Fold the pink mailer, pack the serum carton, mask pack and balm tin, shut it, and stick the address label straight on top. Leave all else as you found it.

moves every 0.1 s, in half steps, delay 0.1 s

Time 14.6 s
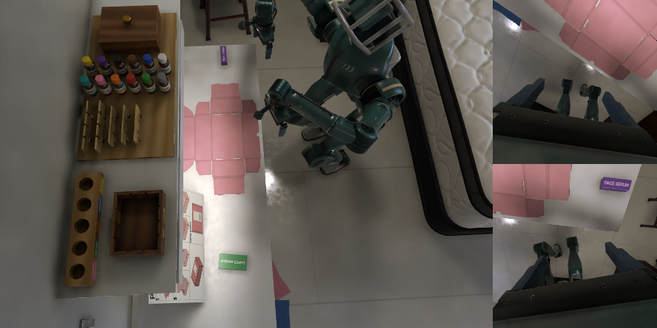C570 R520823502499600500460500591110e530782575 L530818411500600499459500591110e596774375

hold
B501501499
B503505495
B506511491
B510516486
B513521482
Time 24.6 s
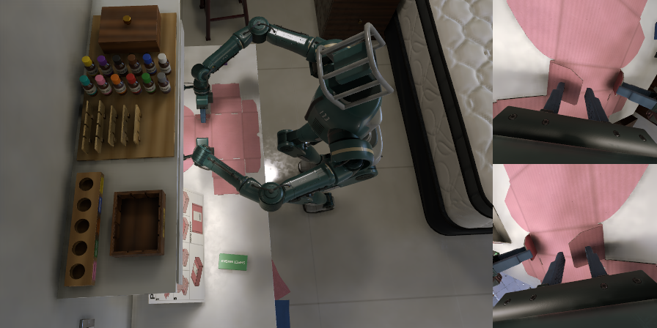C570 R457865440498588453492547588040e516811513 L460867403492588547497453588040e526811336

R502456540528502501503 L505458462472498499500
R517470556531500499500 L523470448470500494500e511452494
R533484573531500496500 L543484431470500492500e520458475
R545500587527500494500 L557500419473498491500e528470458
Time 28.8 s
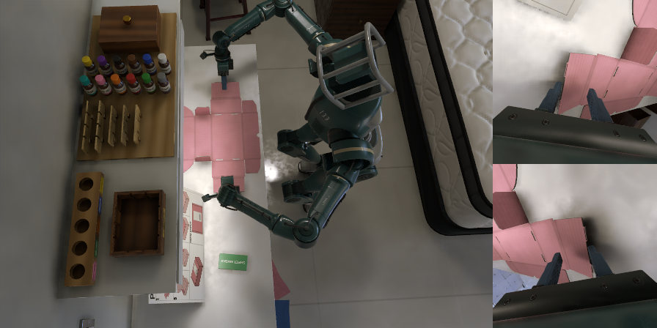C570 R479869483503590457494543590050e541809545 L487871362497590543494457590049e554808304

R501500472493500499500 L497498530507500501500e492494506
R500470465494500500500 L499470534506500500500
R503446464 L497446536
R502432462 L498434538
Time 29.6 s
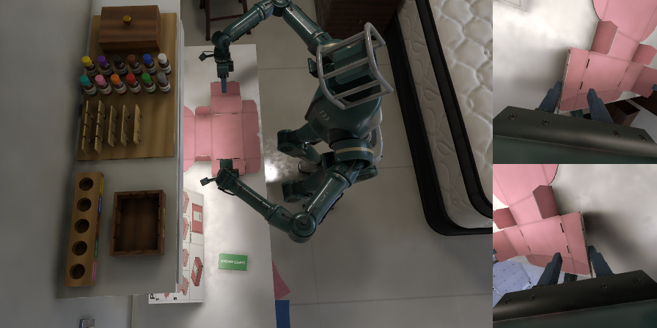C570 R480853468503588453494547588051e537804542 L486854377497588547494453588049e550803308

R503466438 L496464561
R503476446 L495476553
R502488459 L496488540
R502496474 L498496526
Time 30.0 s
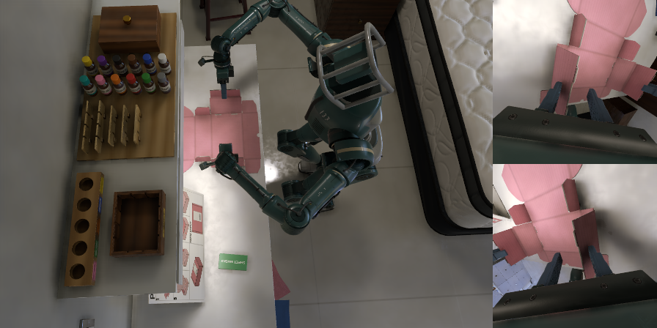C570 R481846457503588453494547588050e532799536 L485847389497588547494453588049e544798313

R499500489 L499498513
hold
hold
hold
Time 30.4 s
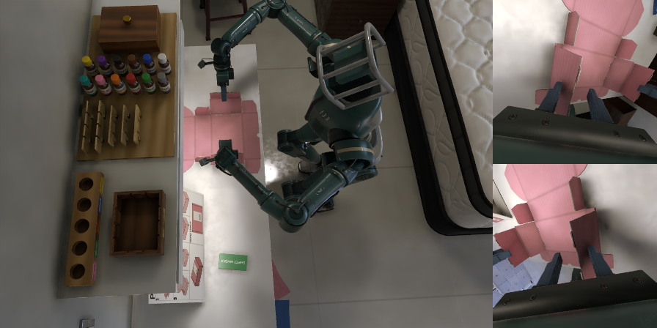C570 R481845454503588453494547588050e531799534 L485847391497588547494453588049e543798315

hold
R499510528503500500500 L501510472496500499500e512496490
R497518560508500500500 L503520440492500500500e522500479
R497528578511500499500 L505528420489500501500e528508472
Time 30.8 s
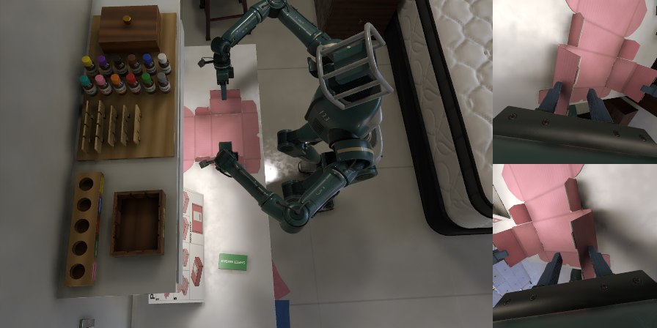C570 R481847458503589455494545589050e532799535 L485848387497589545494455589049e543798314

R500534584514500502500 L509536416486500498500e533508470
R508540583517500502500 L519540420483500498500
R525538574521500500500 L535538432479500500500
R559532545523500502500 L562534462476500500500
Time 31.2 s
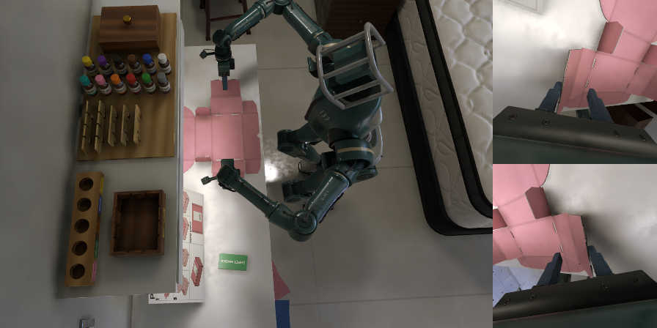C570 R481853474502593463494537593050e538801541 L487855372498593537494463593049e550799308

R587526517523500505500 L586528492476500500500
R595522494523500505500 L591524518477500501500e525484487
R585526475523500502500e504488501 L582526534477500501500e500480506
R563532446523500502500e465478471 L555532561477500501500
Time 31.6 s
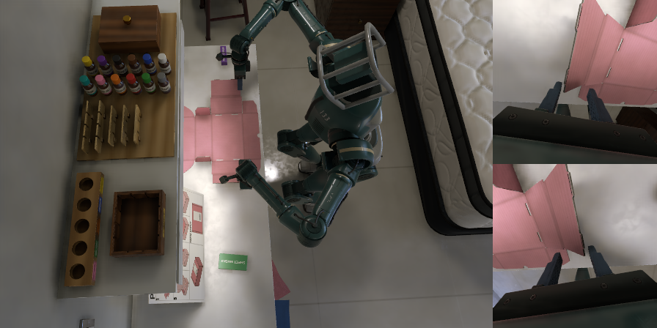C570 R499860478499598481493519598050e545802547 L506862370497598519494481598049e557798304

R538540426521500503500 L528540579477498501500
R518558438514500502500 L510558563483498501500
R510568466507500501500 L505570537
R505556486 L502556515
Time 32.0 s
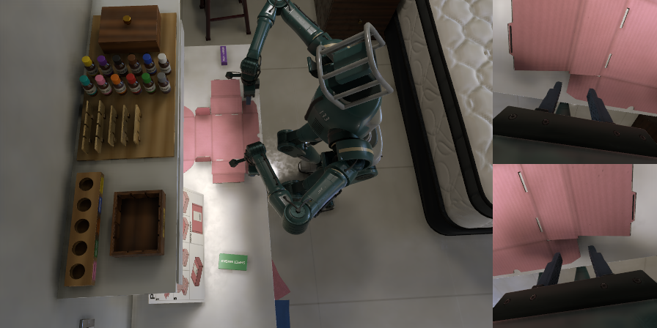C570 R506870466497600494493506600050e535799538 L511872383496600505493495600049e545795314

R503532494 L500530506500500500500
R500514494 L500512506
R501504490 L498504511
R501504484 L498504517
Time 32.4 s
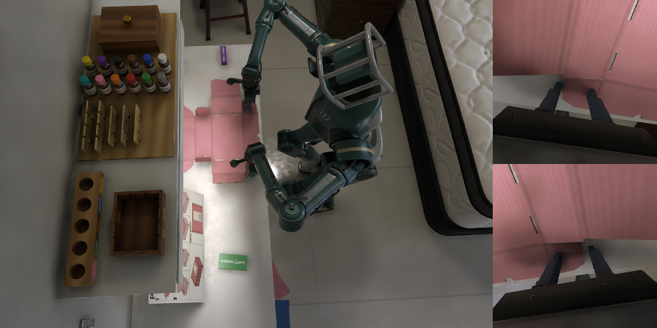C570 R506876464497600495493505600051e532802536 L512877385496600505493495600049e541798316

R502504483 L499504516
R501504487 L501504511
hold
L499504507
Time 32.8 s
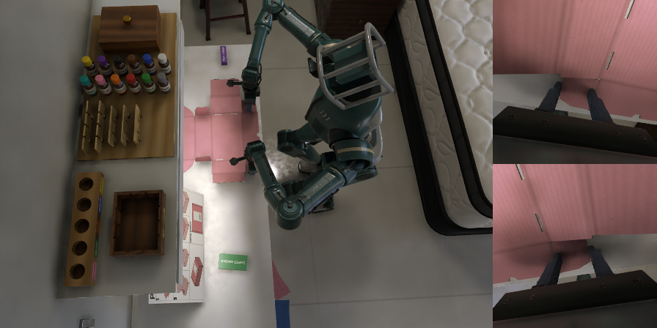C570 R506876462497600495494504600051e530802534 L511877387496600504493496600049e540798318

hold
R501502493
R500496492 L499496507
R500488492 L500488508
R500478492 L499478510504502501500
R501472490492500500500e509482505 L499472510507502501500
R502468486484498499500e516488515 L499468513514500502500
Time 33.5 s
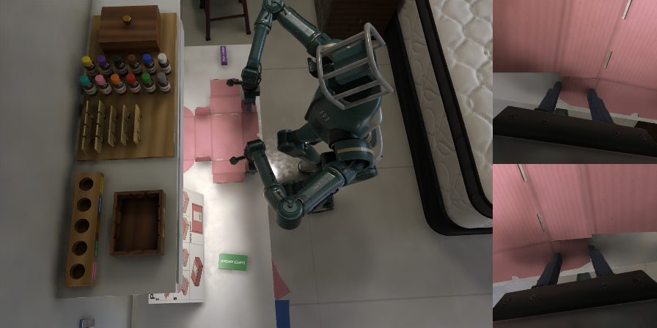C570 R506875462497600496494504600051e530801534 L511876387497600504493496600050e540798318

R501464482480498498500 L499464516520500502500
R500464479477500498500 L500462521524502500500
R502464474473500500500 L498464526526502502500
R500468470472498499500 L499468528528500501500
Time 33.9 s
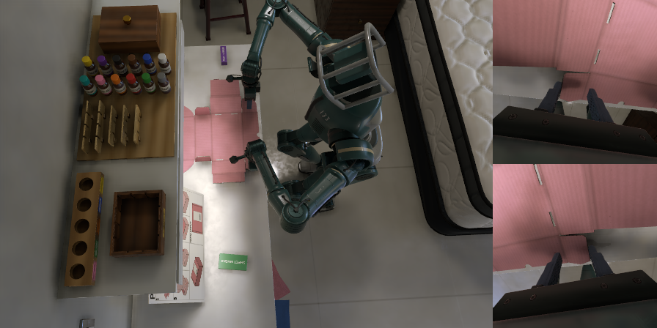C570 R507867460498599485493514599051e534799537 L511868389496599514494485599050e544797314

R501472469472498499500 L497472530528500501500e519504482
R501478469474500498500 L499478531526502502500
R500486473477500498500 L498484526523502502500
R500498494482500499500 L499498504518500501500
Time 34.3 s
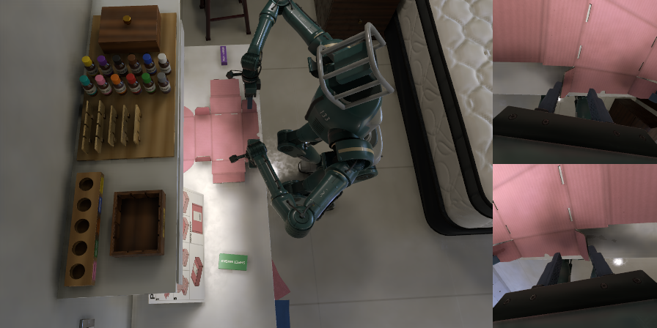C570 R507860455499595468493531595051e537801541 L511862394495595531495468595049e548797311

R498508517486500501500 L502508480514500502500
R497516533489500506500 L503516467510500507500
R498520538491500510500 L502518462506500511500
R500528538495498512500 L502528462501500514500
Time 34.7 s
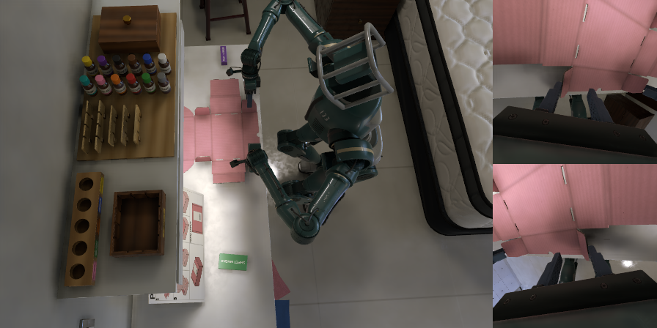C570 R507861457498591459492540591050e543804546 L511862392493591541496459591049e554802305

R500538535498500514500 L503538464501500514500
R500544521499500513500 L502544477499500513500
R500538506499500510500 L501540493499500510500
R501524487496500504500 L498524514503500506500
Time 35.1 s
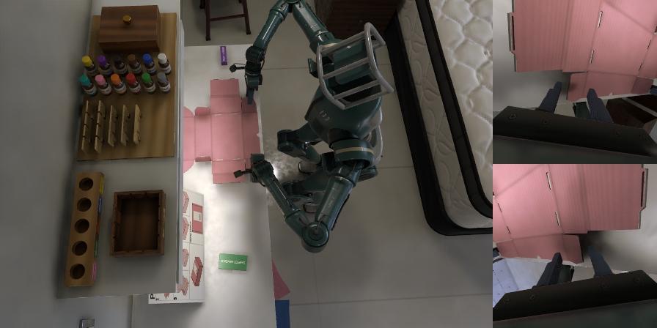C570 R507868464489590457488542590050e551809552 L512870385484590541500458591049e561806300

R501506469493500502500 L499506531509502502500
R502486459489498501500e480492487 L498486541511502502500e479494514
R502472456487498499495 L498474544513502501496
R502468456 L498468547
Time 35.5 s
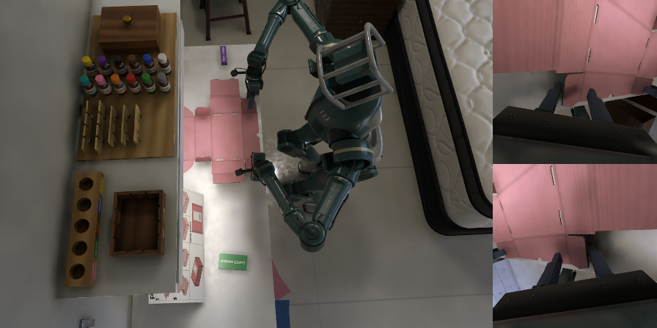C570 R507870459488587452486546588050e548809550 L512872390482587546503454589049e559807301

R503474452497498500495 L497472548503500500495
R503486452 L495484550
R503498452500500500495 L495498547500500500495
R504514457 L498514541
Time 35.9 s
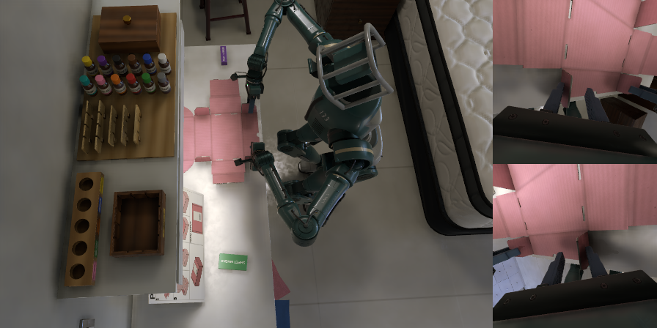C570 R508865449488585449485549586041e542807546 L511866400482585549503451587040e552805306

R501526466 L497524536
R502530474 L498530526
R501528482 L498528517
R501518490 L499520510
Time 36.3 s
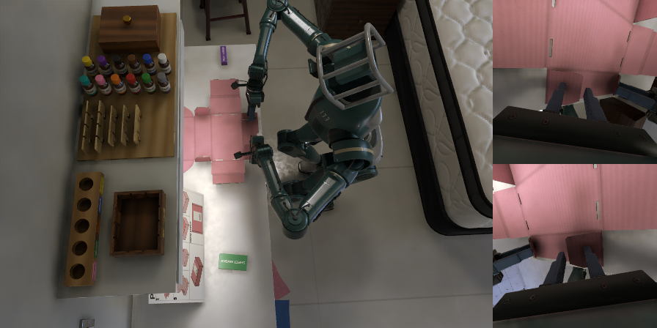C570 R508869441488586450486549586036e535808540 L510870408482585549503451587035e545806312

hold
hold
hold
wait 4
R497486503503502508500 L503486494496500507500e504482498
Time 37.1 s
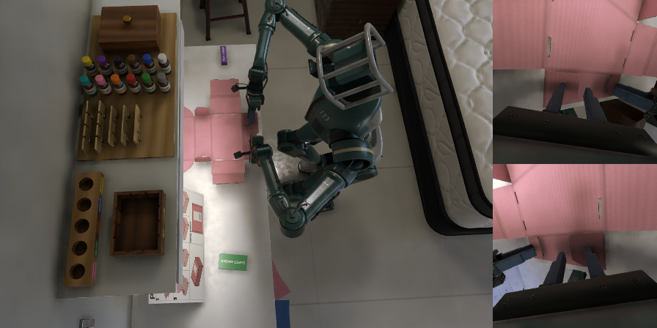C570 R508871440488586450486549586036e534809539 L510872409482586548503451587036e543807313

R495472512511504515500 L504472487488498513500
R491470524519506520500 L500470473477494520500
R489484536527508524500 L495482463471492520500
R488498540532510527500e491472489 L492496458466490523500
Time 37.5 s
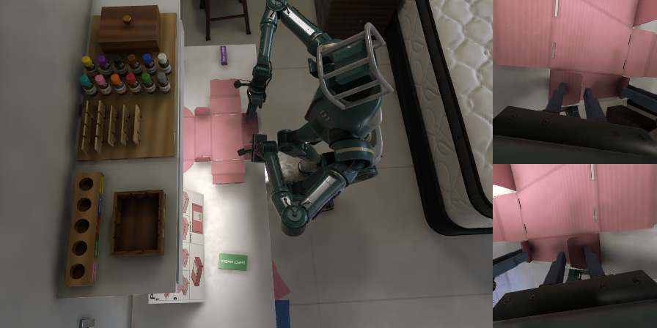C570 R507866444477588459484538591036e534805539 L511868405472588538505462592035e544802313

R486508539532512527495e482474475 L492508458463488523495
R487514532531514525500e471484463 L490514467466484523500
R487514523529514524495 L489514476469484523495
R491514510527514524500 L492514490473486521500
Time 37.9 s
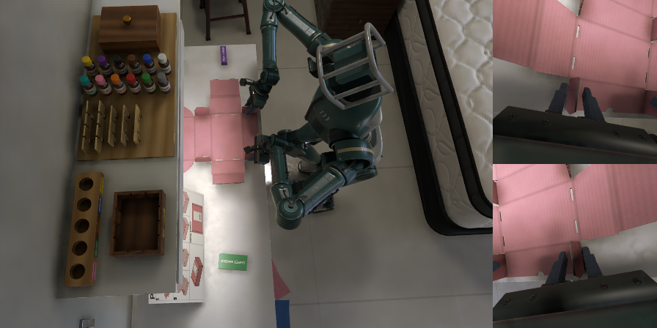C570 R505868451457588482488514598026e531801535 L509869397455588512500487599026e540798318

R493510502522512523495 L493510499477488520495
R497506497512508514500 L496506502486492512500
R499502499503502506495 L499502501496496504495
hold
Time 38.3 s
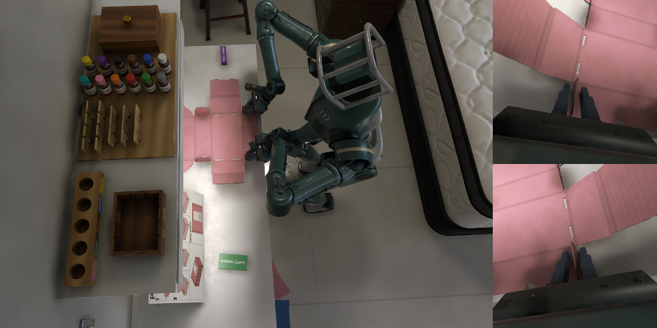C570 R503870452445583497494500600016e523800524 L507871397445583496494500600016e532797328

R500500500500500500495 L500500500500500500495
hold
R500500500500500500497 L500500500500502500497
hold
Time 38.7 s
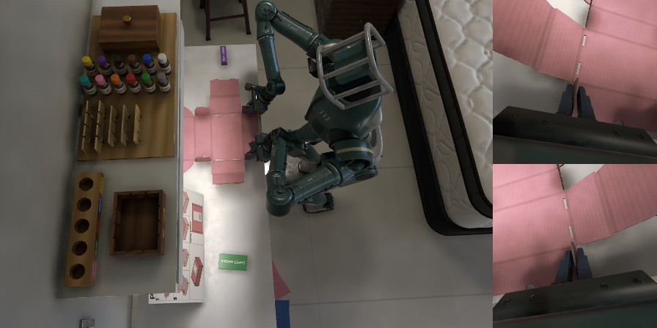C570 R503870452445583497494500600011e523800524 L507871397445583496493500600011e532797329

R500500500500500500497 L500500500500500500497
hold
hold
hold
R500498497501500484500 L500498500501500484500
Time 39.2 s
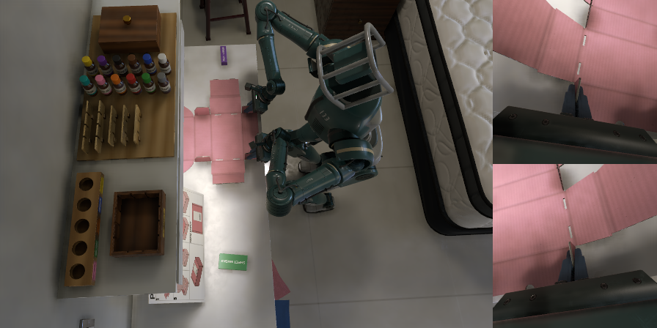C570 R503870452445583497494500600002e523800524 L507871396445583496494500600003e532797329

R498496496500500470505 L500496500503500470505
R498496496500500465500 L501496499503500464500e512486487
R500496494500500465500 L501496499503500464500
R503496494501502466500 L503496497504500463500
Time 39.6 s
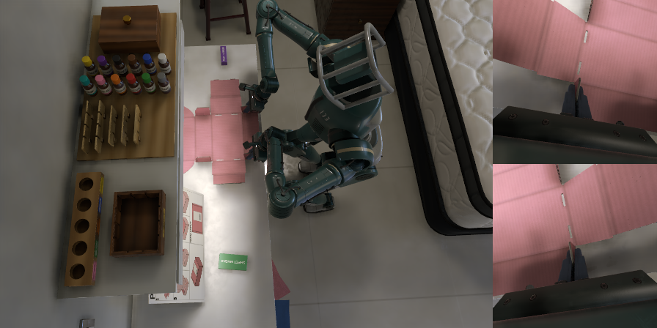C570 R503869452459591498494500600003e524798525 L507870396459591497494501600003e534795327

R504498493503502464500 L504498496504500463500
R504498493501500463500 L507498495504500463500
R505498491501500463500 L508498497504500463500
R505500491501502463500 L508500497504500463500
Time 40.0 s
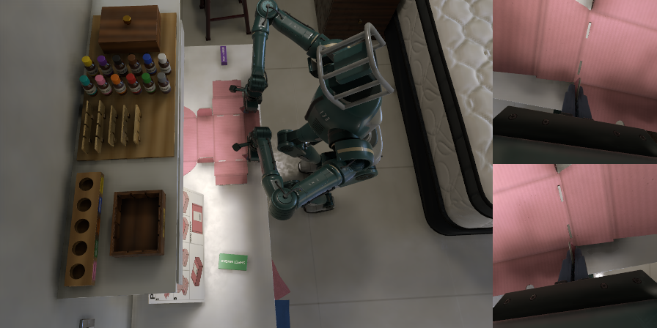C570 R504868451483599499493500600003e523798523 L508870395483599498494501600003e535796325

R507500490501502463500 L510500495504500463500e493508507
R508502491501502463500 L510500495504500463500
R509502490503502464500 L511500497504502463500
R511502488501502463500 L513502495504502463500
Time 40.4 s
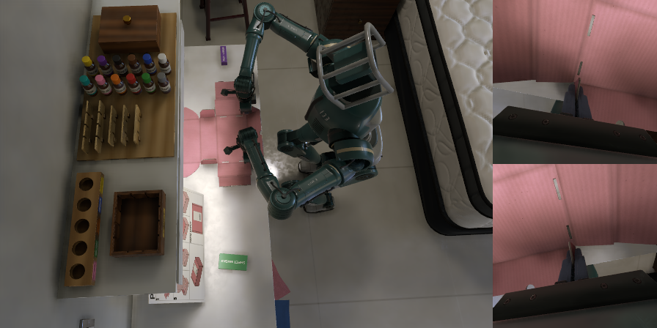C570 R505868449506600501493500600003e520800520 L509869394506600500494501600003e534797326

R511502488501502466511e485514472 L513500495505500464500
R507502493500502479500 L508500500505500477500
hold
hold
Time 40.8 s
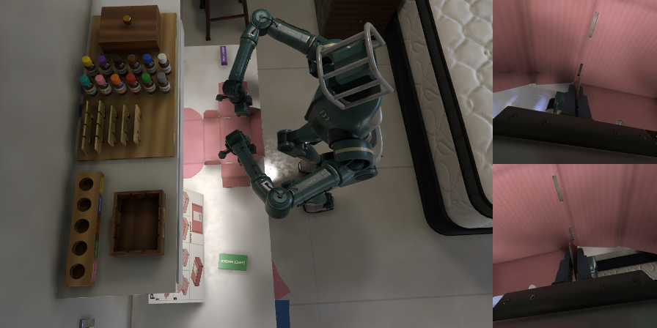C570 R507868447531595502493500600014e517803514 L511869392530595502494500600003e532801328

R500502500499500504500
R497502500498500526500
R493502502498500547500 L501502499
R492500500496500558500
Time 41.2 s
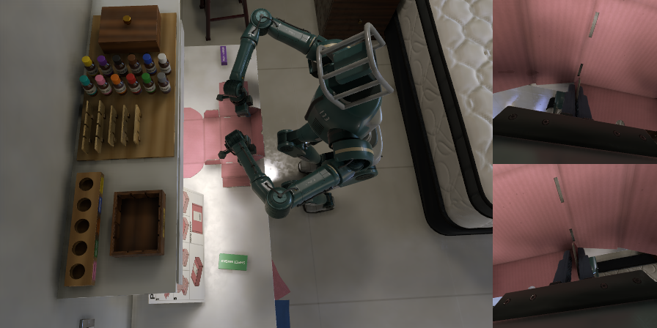C570 R507868447524597501494500600014e518802516 L511869392531595502494500600003e532801328

R490498499496500561500
R490496499497500560500
R492494500497500560500
R492494500496500561500
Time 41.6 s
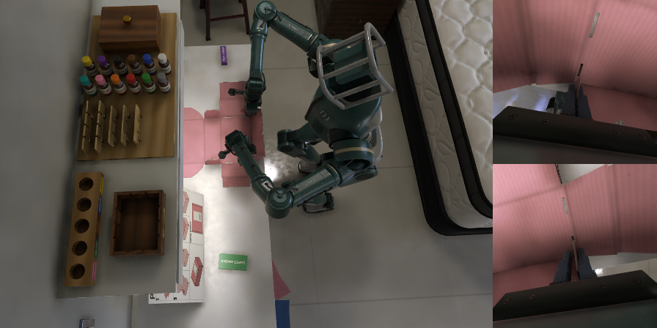C570 R505868447486599499494500600014e522797520 L511869392531595502494500600003e532801328

R492492500496500558496e495492485
R494494497497500536500
R497496497499500513497
hold
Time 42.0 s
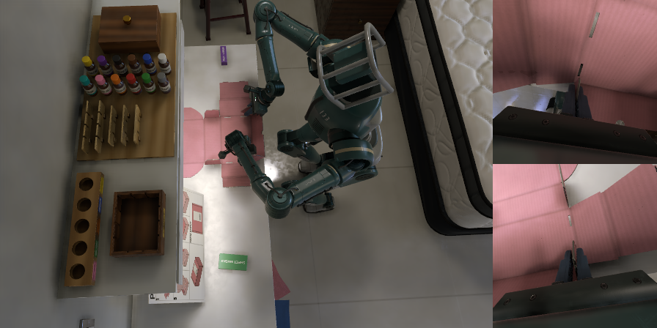C570 R503867447446584497494500600009e521795519 L511869392531595502494500600003e532801328

R499500499500500500497
hold
hold
hold
L500500503503500497518
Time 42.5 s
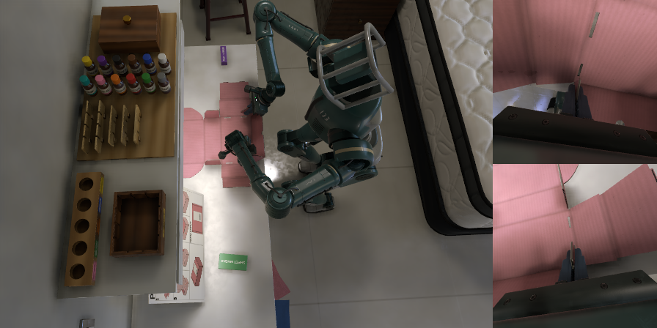C570 R503867447446584497494500600002e521795519 L511869392531595501494500600003e532801328

R500500497499500501505
R500500500500500500500
hold
L500500500
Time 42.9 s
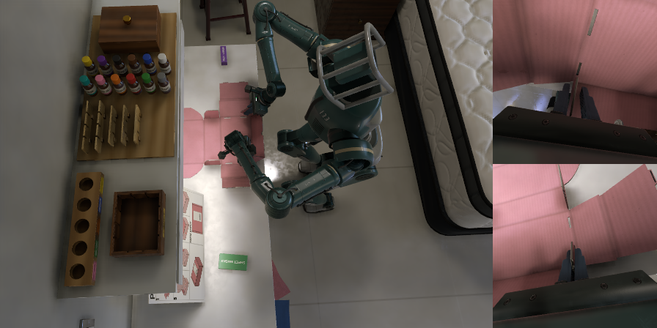C570 R503866447445583497494500600003e521795518 L511869392532595502495500600021e532802328

hold
L493480499500500500506
L479442497500500497500
R499504499501500490500 L462424498498500496505
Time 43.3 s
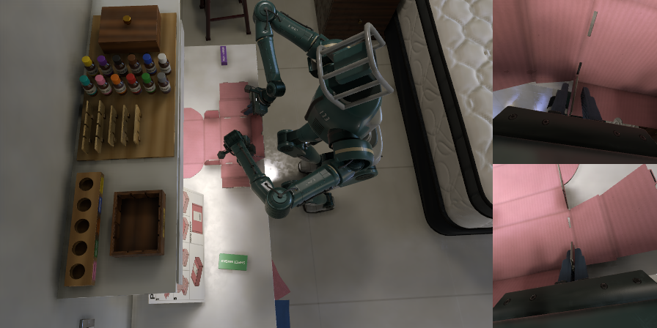C570 R503866447445583497494500600003e521795518 L511868392532595502494500600025e532801328

R493506499502500477500 L446432497498500496500
R490508499501500466500 L432462498501500496500e482486538
R489510501501502463500 L413486497501500496500e476496551
R490510499501502463500 L404504496500500497500
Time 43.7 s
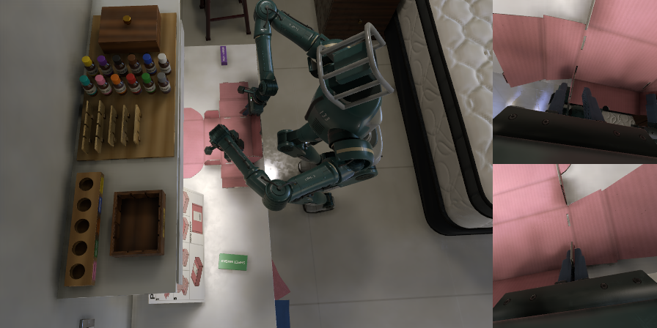C570 R502867447460592498494500600003e522795520 L498855391535594502494500600030e529797333

R490512499502500462500 L399510495500500497500
R490512499502500462500 L405516495
R492512500503500464500 L413522497501500499500
R494512500503500464500 L436534499
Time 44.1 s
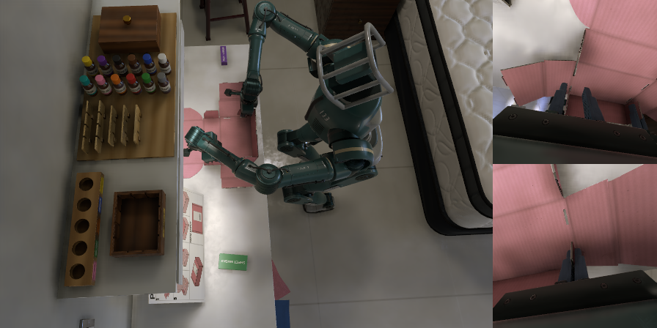C570 R500870447486599499494500600003e521796519 L477857390537593503494500600030e522801348

R494512500503500464500 L465550500
R496510499501500472500 L486562498
L494568497
L497554500
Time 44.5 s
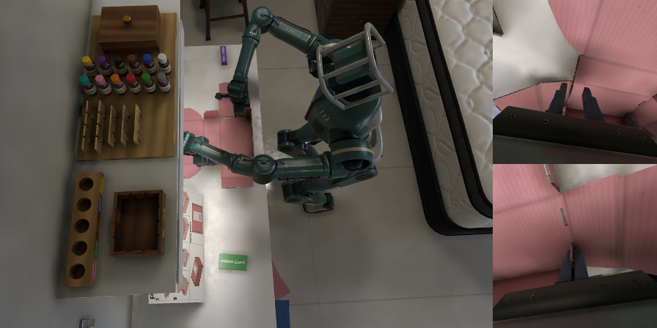C570 R499872447507600500494500600003e518800516 L471865390538593503494499600030e519809360

R500500500500500500500 L500528500
hold
L500500500
L499500501500500500495
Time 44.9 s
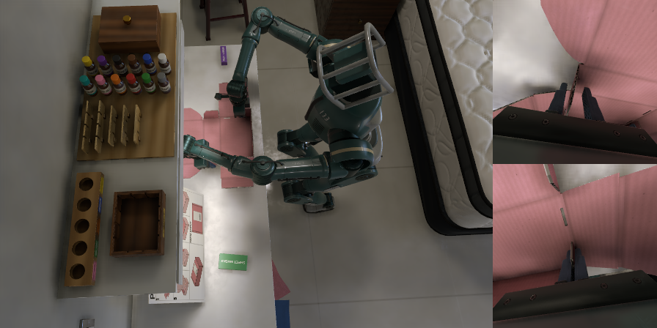C570 R499872447508600500494500600003e518801516 L470872390537593503494500600030e519813360

hold
hold
L500500500499500499495
hold
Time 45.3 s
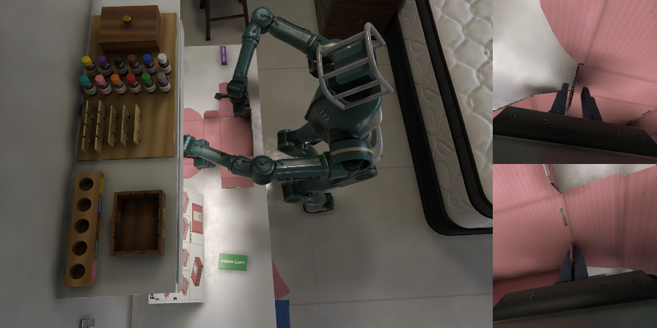C570 R499872447508600500494500600003e518801516 L470873390537593503494500600025e519813360

L500500500500500500495
hold
L500500500500500500495
hold
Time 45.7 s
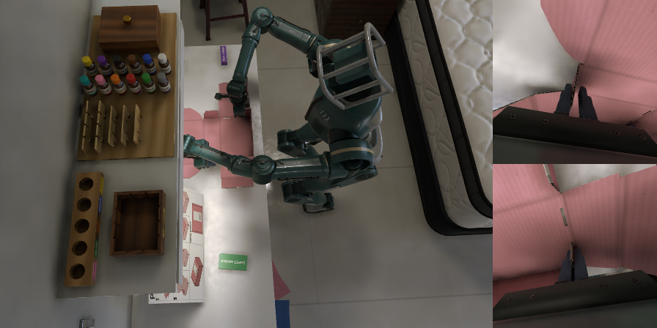C570 R499872447508600500494500600003e518801516 L470872390538593502494500600011e519813361

L501500501500500500497
hold
L500500503501500501497
hold
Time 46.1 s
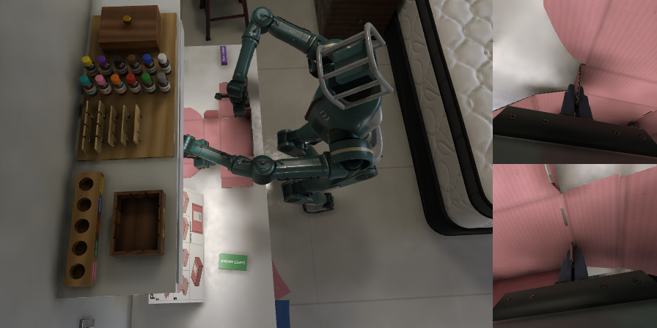C570 R499872447508600500493500600003e518801516 L470872389537593502494501600003e519813361

hold
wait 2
L502496504501500511505e504478469
L504494504498498523500
L509492502499498531500
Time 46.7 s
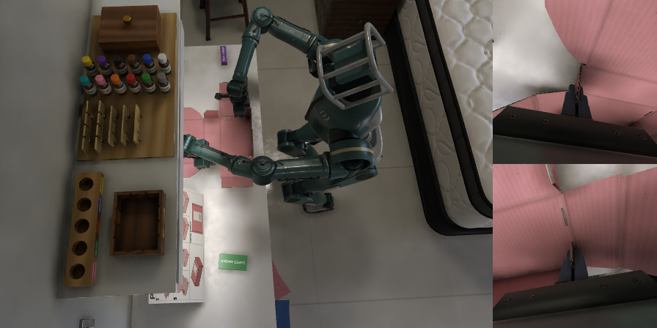C570 R499872447508600500493500600003e518801516 L470872390534594501495501600002e519811358

L509490502500498535500
L509488502499500540500
L510488501499500543500e529462435
L511492502498500544500e531464442
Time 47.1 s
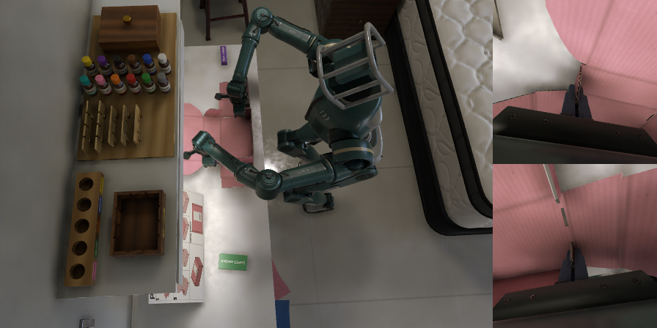C570 R499872447508600501494499600003e518801516 L472870390510600500494501600003e524803343

L513492501498500544500e529466453
L513494501498500544500e528470460
L513494501499500543500
L513496501499500543500
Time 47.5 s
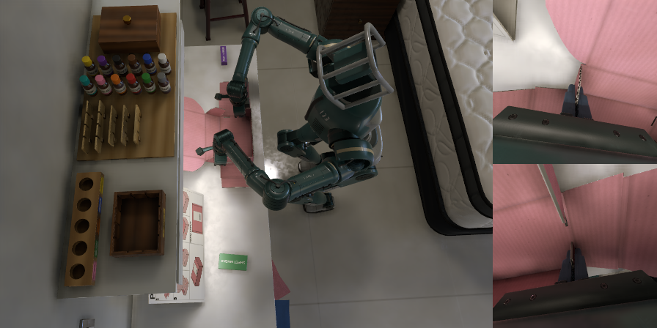C570 R499872447508600501494499600003e518801516 L474869390482598498494501600003e530796333

L513496501498500544500
L513498501498500544500
L513498501498500544500
L511500499496500543500
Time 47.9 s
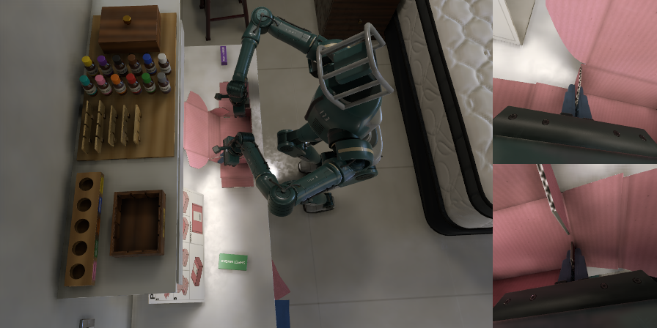C570 R499872447508600501494499600003e518801516 L477868390453588497493500600003e534794327

L510500501497500536500
L500500500500502506500
L489500501503502470500e502478507
L482500499503500449500
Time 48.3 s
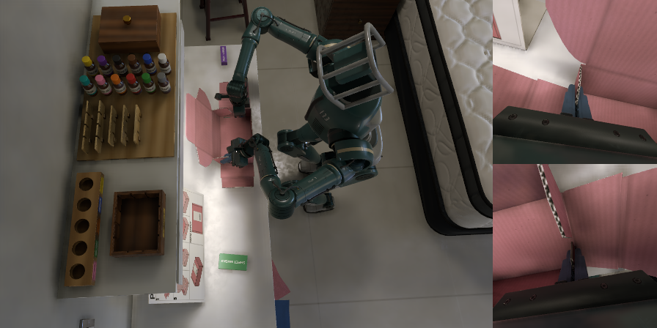C570 R499872447508600501494500600003e518801516 L479868390433574496494500600003e534796326

L482500502504500445500
L482502502504500445500
L485504502504500445500
L485506502506500446500
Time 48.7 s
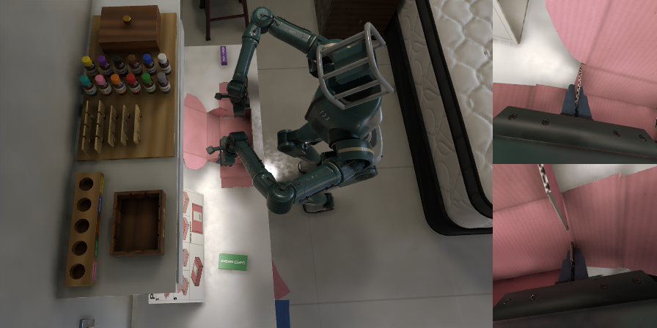C570 R499872447508600500494500600003e518801516 L475868390467594497494501600003e532793331

L487508502506500452512
L494504503503498470500
L500500503501498490500
hold
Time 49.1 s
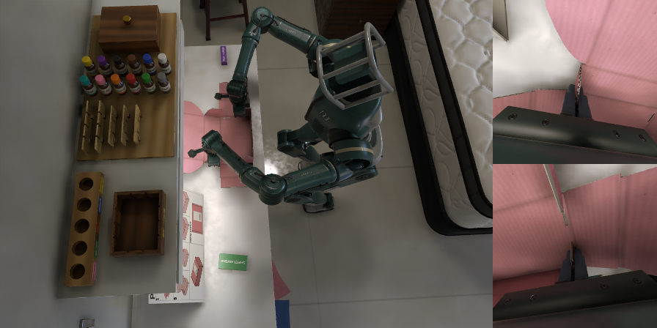C570 R499872447508600500494500600003e518801516 L472870390499600500495500600003e526799339

hold
hold
hold
hold
